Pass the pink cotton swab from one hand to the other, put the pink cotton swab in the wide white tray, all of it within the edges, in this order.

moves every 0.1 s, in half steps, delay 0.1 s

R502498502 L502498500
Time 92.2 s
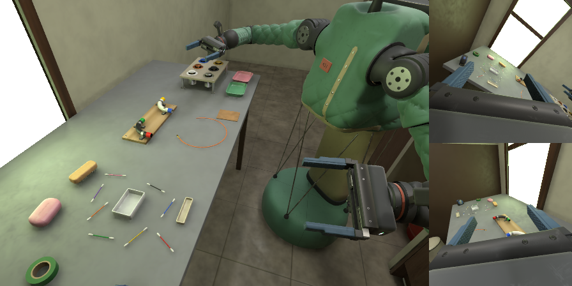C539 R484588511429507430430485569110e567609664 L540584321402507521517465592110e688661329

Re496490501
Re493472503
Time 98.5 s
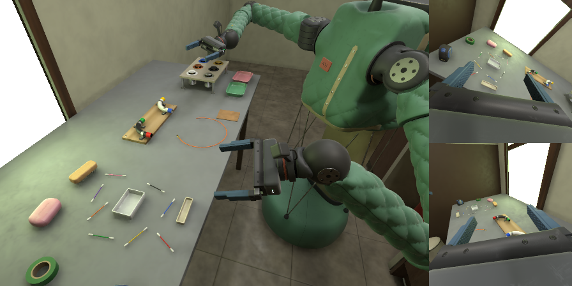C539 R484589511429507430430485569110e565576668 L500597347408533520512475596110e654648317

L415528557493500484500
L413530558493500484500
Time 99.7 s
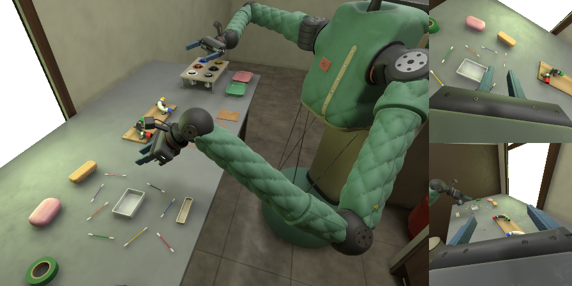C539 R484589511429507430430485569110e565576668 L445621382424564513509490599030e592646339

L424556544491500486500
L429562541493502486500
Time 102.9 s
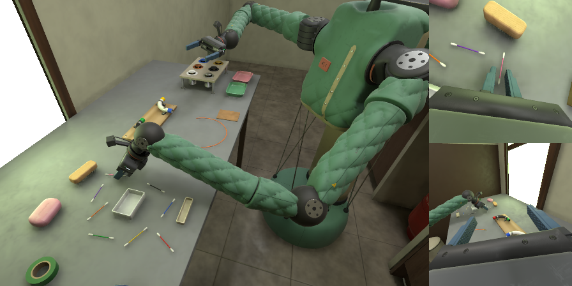C539 R484589511429507430429485569110e565576668 L421652394439579506510500600020e571644357

L502502500
L502496498
hold
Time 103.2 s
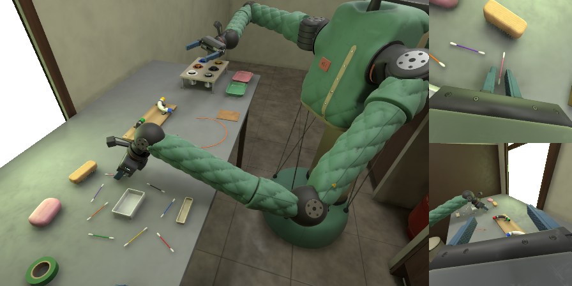C539 R484589511429507430430485569110e565576668 L420652394439579506509500600020e571644357

hold
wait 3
L502498500500500500480
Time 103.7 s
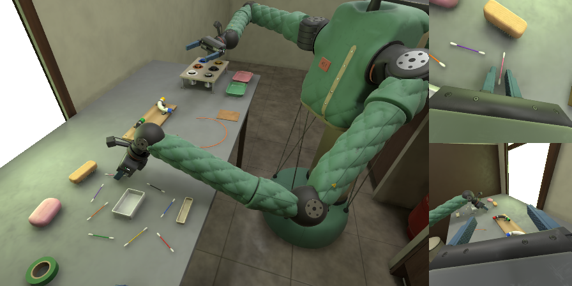C539 R484589511429507430429485569110e565576668 L420652394439579506510500600020e571644357

hold
hold
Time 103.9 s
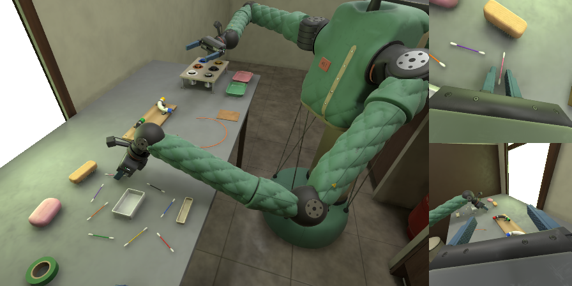C539 R484589511429507430429485569110e565576668 L420652394439579506510500600020e571644357

hold
L502496498
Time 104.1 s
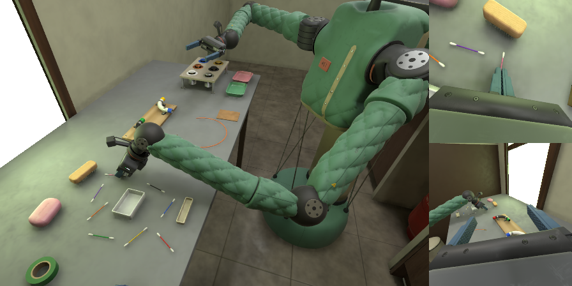C539 R484589511429507430430485569110e565576668 L420652395439579506509500600001e571644357

R497500487503494503500 L504488499500502500500
R486504470508486508500 L504476501498504500500
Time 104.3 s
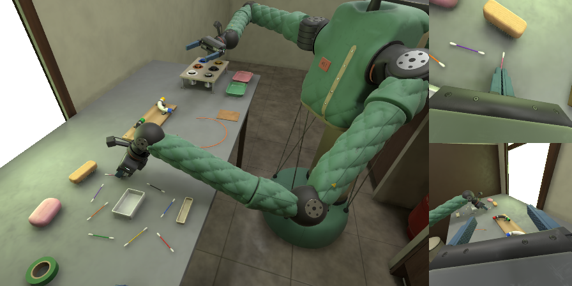C539 R484589511429507430429485569110e565576668 L420652395439579506510500600001e571644357

R473510447514476511500 L508462502496508501500
R461514428518472512500 L511452507493512503500
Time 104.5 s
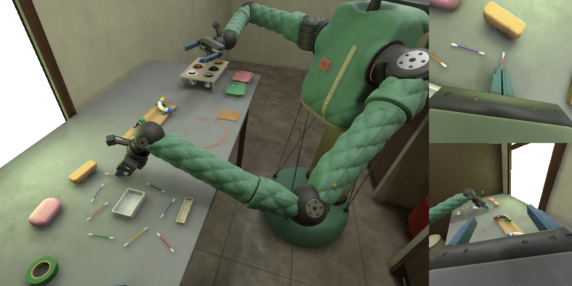C539 R482589508433507426427481565110e562576667 L421650395439579506511501599001e571643357

R457516418519470515500 L519448508493514503500
R458518415519468515500 L527446514493516503500
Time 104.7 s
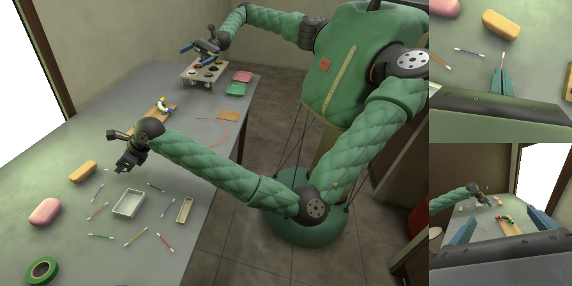C539 R478591501440510421421474556110e555577663 L422646395439579507515503599001e570641355

R462516422517470514500 L532456513493514503500
R465514426515472514500 L535460516493514503500
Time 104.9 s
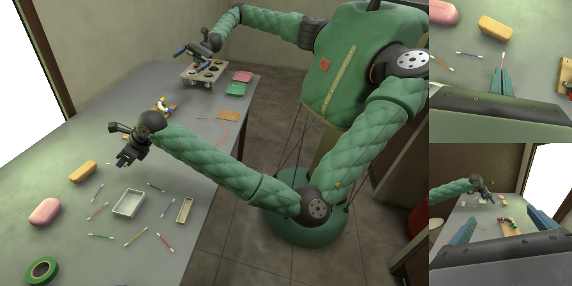C539 R473594492449513415417466545110e545576657 L424641397438578508521506598001e571639353

R467516431516474512500 L537466519493514503500
R465516430518474512500 L537468519493516505500
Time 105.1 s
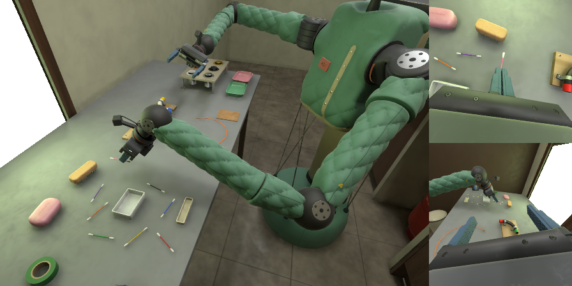C539 R468596484458515411415460534110e537573651 L427637399438578509525509596001e572638351

R465516428518472512460 L539474519493516503500
R464520422517470514460 L544476522493516503500
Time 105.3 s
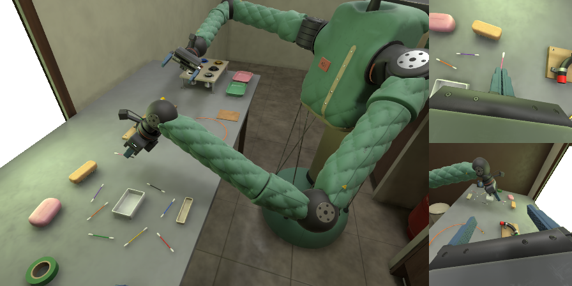C539 R464598477466519408414455522110e529565643 L431633400437577510530512594001e574637348

R463522418519470515460 L548478525491516502500
R462524415519470515500 L550480526491516502500e514506491
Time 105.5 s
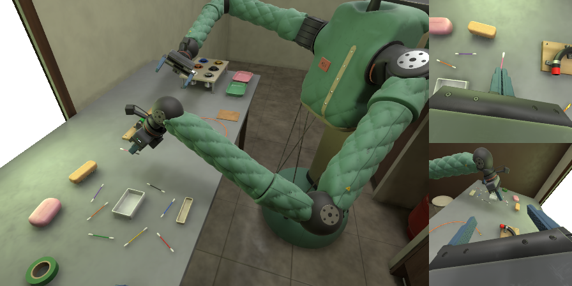C539 R460600469475523406414449510109e521556634 L436631403437577512536515592001e576637346

R464524416519470515460 L549482528491516502500
R466526416519468515460 L546486523491516502500
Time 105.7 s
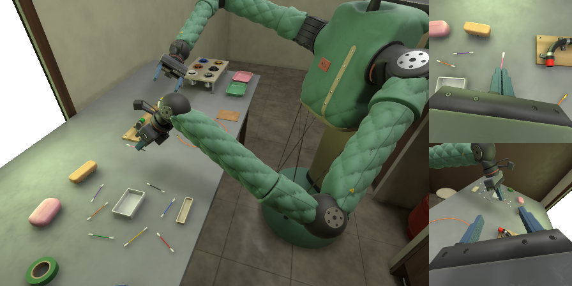C539 R456603460485529405417445497070e514547622 L441629406437577513541518589001e578637344

R466528414521468515471e439450355 L541490520493516503500
R469530413521470515500e446460352 L529492515493514503500
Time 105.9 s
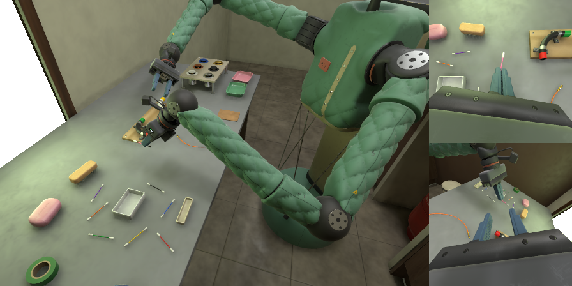C539 R451606452494535406421441483029e507541610 L445628408437577514546522586001e580637342

R473530412519470515500e449488357 L522494511495512503500
R478536415519468515500e453506362 L513494505
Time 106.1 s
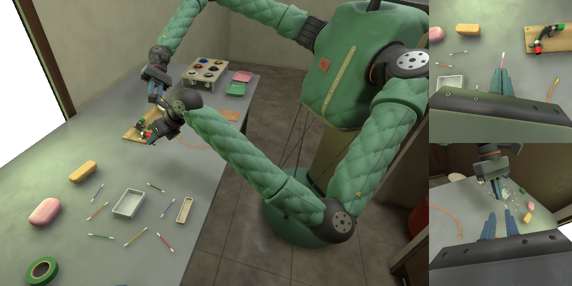C539 R448610443503542409427439470020e502536596 L448628410437576515550524583001e581637341

R481538420519468515500e459516365 L506496501500502500500
R490534428519470515500e466522377
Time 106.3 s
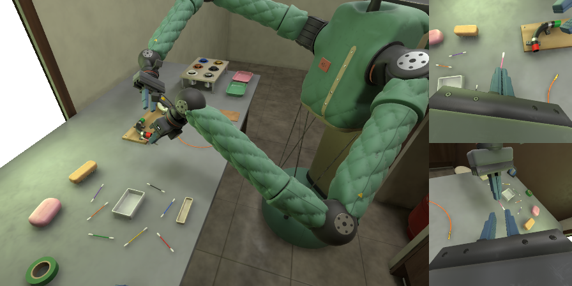C539 R445614434511548413435438457020e497535582 L450628410437576516552526582001e582637340

R497532440519470515500e474524389
R506524456515474514500e479526411
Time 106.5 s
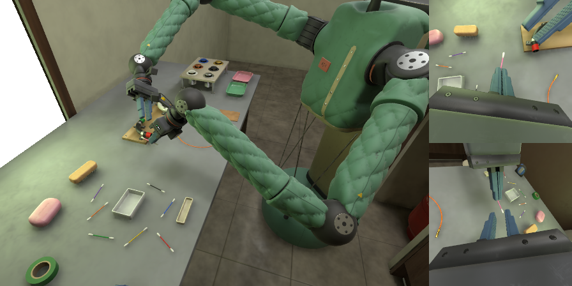C539 R443618426518555418443438446020e494536571 L450628410437576516552526581001e582637340

R508518473512482511500e485528439
R505508487507490506500e489528460
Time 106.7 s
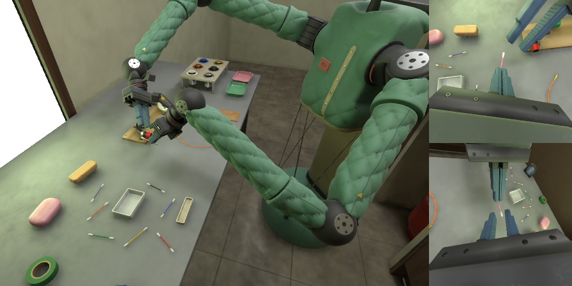C539 R443621421524561424452439437020e492537563 L450627410437576516552526581001e582637340

hold
hold
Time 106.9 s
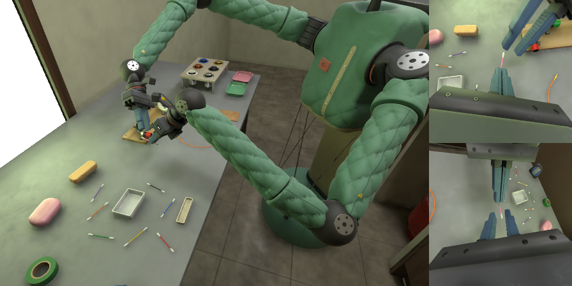C539 R443623419525564427457440433020e492538560 L450627410437576516552526581001e582637340

hold
hold
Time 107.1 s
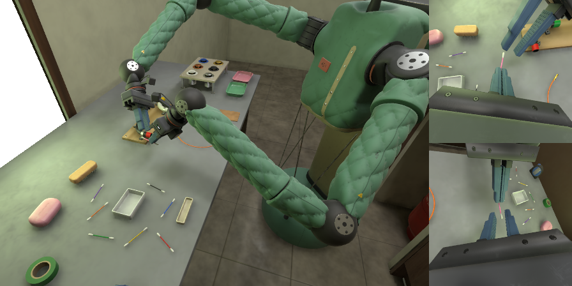C539 R443623419526564427457440433020e492538559 L450627410437576516552526581001e582637340

hold
R503496503 L501498504
R503494503
R503494503
